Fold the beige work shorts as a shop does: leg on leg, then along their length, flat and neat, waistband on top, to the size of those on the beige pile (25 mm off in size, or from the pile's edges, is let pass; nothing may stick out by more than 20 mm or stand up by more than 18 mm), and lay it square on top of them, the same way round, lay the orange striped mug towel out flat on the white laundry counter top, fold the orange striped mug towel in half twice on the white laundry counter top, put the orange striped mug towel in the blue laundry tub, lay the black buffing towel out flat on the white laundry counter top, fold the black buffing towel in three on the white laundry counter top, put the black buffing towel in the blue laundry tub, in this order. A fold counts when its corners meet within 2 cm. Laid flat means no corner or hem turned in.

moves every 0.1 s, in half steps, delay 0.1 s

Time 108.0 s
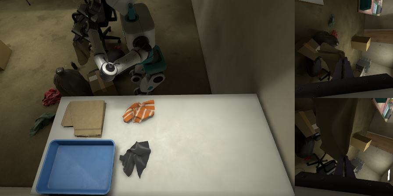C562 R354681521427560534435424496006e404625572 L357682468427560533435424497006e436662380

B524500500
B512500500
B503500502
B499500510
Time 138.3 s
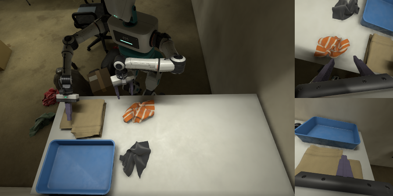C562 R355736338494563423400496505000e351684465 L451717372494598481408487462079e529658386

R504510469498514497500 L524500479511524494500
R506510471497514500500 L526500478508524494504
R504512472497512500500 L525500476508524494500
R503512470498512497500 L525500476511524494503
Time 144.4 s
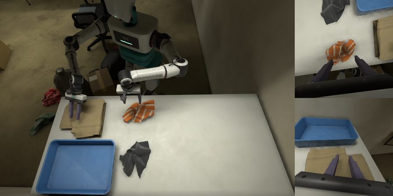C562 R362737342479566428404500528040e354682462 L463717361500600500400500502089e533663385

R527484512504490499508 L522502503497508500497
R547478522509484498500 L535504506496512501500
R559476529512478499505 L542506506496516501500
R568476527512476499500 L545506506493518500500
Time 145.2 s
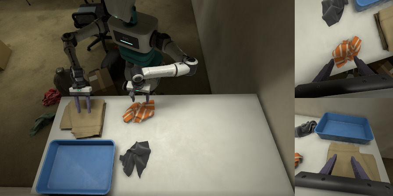C562 R382730350498576435400499502058e354677463 L477719362498600493402500521081e548667389

R572502506513478500500e526494478 L528516501491520502497
R574506505511478502500e531500472 L526520501490520503500
R575510507510478503504e531500474 L523526500491520504500
R576516505510478503500 L521530502492522503500
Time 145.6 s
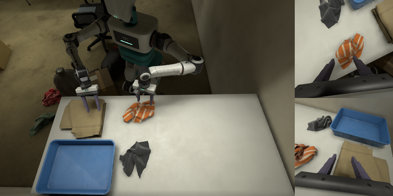C562 R399730352509581443401500484062e359675458 L483723363495599487407500536076e557670394

R576518505511480502503 L520534500491522504495
R579522506511480502500 L517538500491520504500
R578526504510480503500 L514538499491520504500
R564524502507482502500 L510532500494518505500
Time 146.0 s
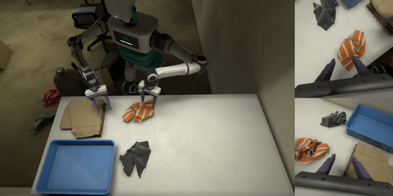C562 R416734353516586452405500468069e368676451 L488731363489598482414500550071e566675399

R545518504506488501500 L506522501495512504500
R524508502503494500500 L503512500
hold
L500500500500500500500
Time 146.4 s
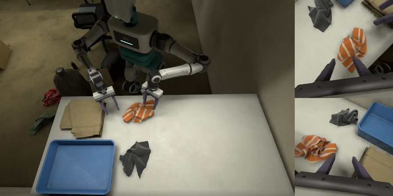C562 R427738354520588457409500459069e375679447 L489736363485597479419500558071e570678403

hold
R497500500 L498500501500500500496
R485498504499498498500 L494500502500502497500
R470494510496496498500e466498518 L490500503498502494490
R455488516492494496500e445494533 L482500506498502491500
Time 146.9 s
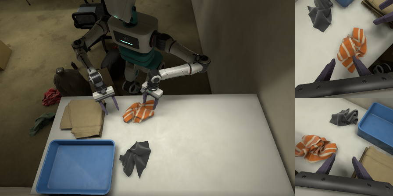C562 R426738354520588457409501458069e374679448 L489736363485597479419500559071e569678402

R446484521491492494500 L478500507499504488484
R444484522491490494500 L476500508498504487500
R447484522491490494500 L476500508498504487493e458478471
R451484524491490494500 L478500507498504487500
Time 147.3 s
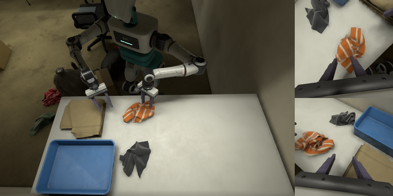C562 R414735358526584452412500453069e361679456 L484736364493597478421508561055e562676396

R454484525491490494500 L478498507498504487494
R458486524491492494500 L478500507500504487500
R462484523491492494500 L476500505499504486495
R468486524492490493500 L479502506496502485500
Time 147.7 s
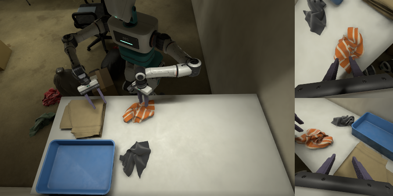C562 R404731364532579448415500447069e350682467 L479736366502597477424517563042e552672391

R472484526494492495500 L481506504494500482495
R473486528494492495500 L481514504493500478500
R476486528494492495500 L481520504495500476495
R479488528496492495500 L480526503495500476500
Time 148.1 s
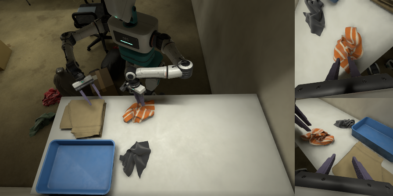C562 R397728370539574446419500442069e344685476 L475737367516595473428530563032e539669385

R483488528496494495500 L482528503493498478497
R488488521495494496500e486498525 L487524502494498482500
R492492516 L491518502495500486500
R496496508 L496510501
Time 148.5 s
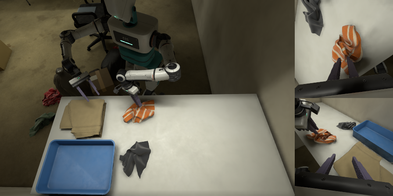C562 R394725375544571445422500437069e340686483 L471743368532590469434544560024e523670382

hold
hold
L499502496
L498506491
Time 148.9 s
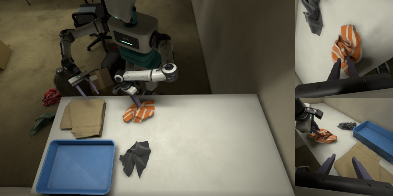C562 R393725376545571445422500437069e339685484 L470744368534588468435547560024e521671382

L500510487
L502510486
L502512486
L502514489
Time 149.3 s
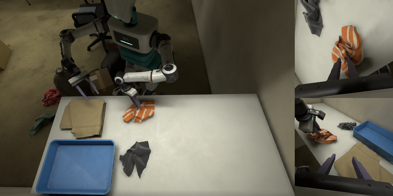C562 R393725376545571445422500437069e339685484 L470746365534588468435547560024e521672381

L503514490
L506514491
L507516492
L506518495
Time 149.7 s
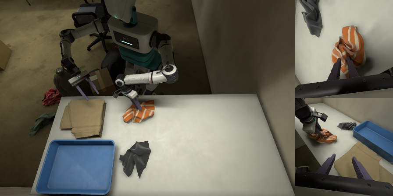C562 R393725376545571445422500437069e339685484 L471749363534588468435547560024e521673381

L508516497
L506510498
hold
L500502500
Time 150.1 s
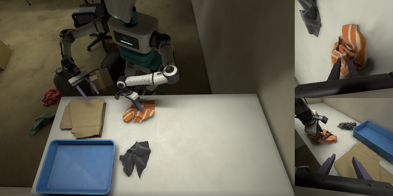C562 R393725376545571445422500437069e339685484 L473752362534588468435547560024e522675381

hold
hold
hold
hold
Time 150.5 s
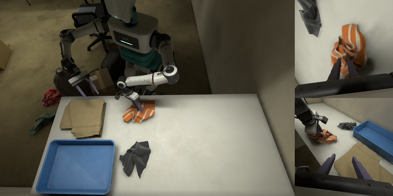C562 R393725376545571445422500437069e339685484 L473753362534588468435547560024e522675381

hold
L500500500500500500492
hold
hold
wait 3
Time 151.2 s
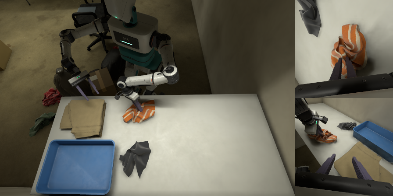C562 R393725376545571445422500437069e339685484 L473753362534588468435547560016e522675381

L500500500500500500492
hold
L500500500500500500504
hold
L500500500500500500495
hold
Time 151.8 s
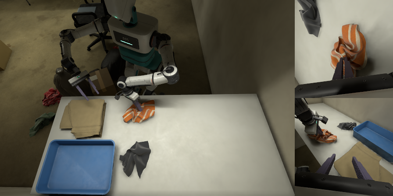C562 R393725376545571445422500437069e339685484 L473753362534588468435547560005e522675381

hold
hold
hold
hold
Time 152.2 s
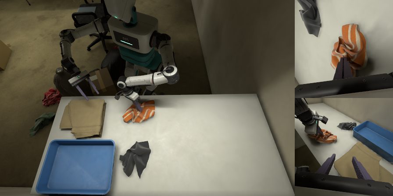C562 R393725376545571445422500437069e339685484 L473753362534588468435547560002e522675381

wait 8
L501490502
L500480503
L500468503
L500460503500500500500
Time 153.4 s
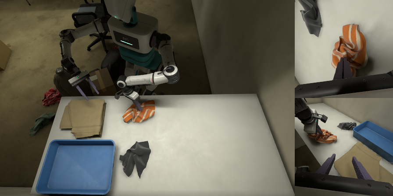C562 R393725376545571445422500437069e339685484 L473751362534588468435547560002e523674381

L499458506499502508500
L499460506499506518500e548476511
L505462504498508524500
L508460504498508524500
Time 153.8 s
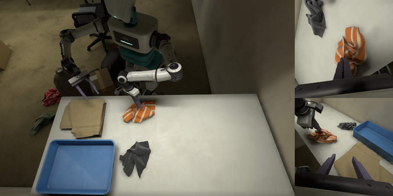C562 R393725376545571445422500437069e339685484 L472742363527590467433542561002e529669383

L511460504498506524500
L514464505500506523500
L515472504500506520500
L511478502499504516500
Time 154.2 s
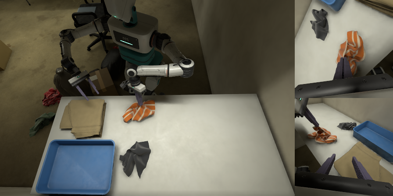C562 R393725376545571445422500437069e339685484 L475733364508593464430531565002e545668388

hold
hold
R500500500 L500500500
hold
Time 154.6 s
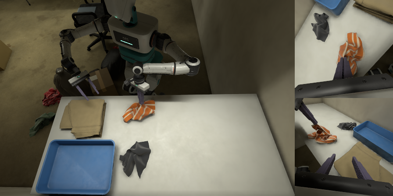C562 R393725376545571445422500437069e339685484 L476730365501593464429526566002e551669390

hold
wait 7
L500498500
L499488498500500503500
L498476497498502504500
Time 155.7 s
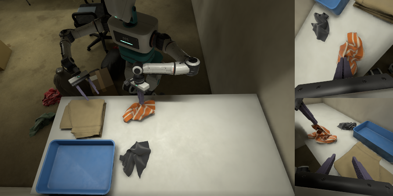C562 R393725377545571445422500437069e339685484 L476730365501593464429526566002e551669390

L499460496495504504500
L498448494494504505500
L495444494495504506500
L497444492495504506500
